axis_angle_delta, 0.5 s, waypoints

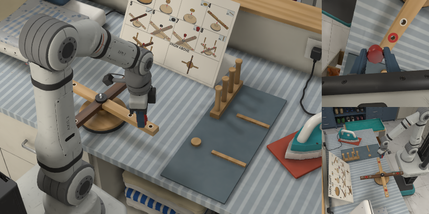R 379 25 134, 1 -1 -100, 83 56 0, 33. Camera -427 -718 1261, 55 45 -70, 62 -78 -2

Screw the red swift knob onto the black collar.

position: 1.9 13.4 -0.3; rotation: 0.01 0.00 1.00 30.9; gripper: 0.0
